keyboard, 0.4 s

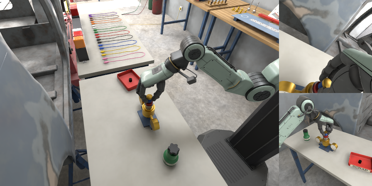R 46 494 435, -4 100 0, -100 -4 -4, 14, tips 20 40 149, 31 73 150, 8 74 150, -13 52 68. Camera 642, 0 73 69, 100 0 0

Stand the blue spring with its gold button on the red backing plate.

> f2 x14 thumb 0 -2 1 middle 0 1 0
